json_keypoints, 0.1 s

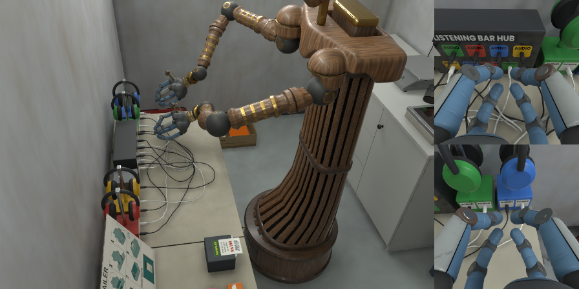R 761 -375 166, 82 -4 -57, -44 -68 -58, 26, tips 0 -23 178, 23 0 179, 0 23 179, -23 0 179. L 779 -116 132, 91 1 -42, 31 -70 64, 24, tips 0 22 179, 22 0 179, 0 -22 179, -21 0 179. Base. Camera 723 1539 1381, -12 -76 -63, -99 15 1
{"right": {"points": [662.5, -369.8, 234.2, 771.2, -359.5, 179.4, 751.1, -390.8, 152.7], "thumb": [0.0, -22.5, 178.5], "index": [22.5, -0.2, 178.7], "middle": [0.1, 22.9, 178.7], "ring": [-22.6, 0.0, 178.7]}, "left": {"points": [669.9, -118.2, 182.7, 785.5, -131.7, 146.3, 771.9, -101.1, 118.1], "thumb": [0.0, 21.7, 179.3], "index": [22.1, 0.4, 179.4], "middle": [0.0, -21.6, 179.2], "ring": [-21.5, 0.0, 179.1]}, "base": [0.0, 0.0, 0.000]}

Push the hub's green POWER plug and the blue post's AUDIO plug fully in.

{"right": {"points": [646.9, -356.4, 245.4, 756.2, -347.0, 191.6, 735.8, -378.4, 164.5], "thumb": [0.0, -22.3, 178.4], "index": [22.1, -0.1, 178.6], "middle": [0.1, 22.8, 178.8], "ring": [-22.7, 0.0, 178.6]}, "left": {"points": [648.3, -86.0, 209.7, 763.9, -96.3, 172.1, 749.3, -66.1, 144.3], "thumb": [0.0, 22.4, 179.4], "index": [21.5, 0.3, 179.1], "middle": [0.1, -21.5, 179.2], "ring": [-21.7, 0.0, 179.1]}, "base": [0.1, 0.0, 0.000]}
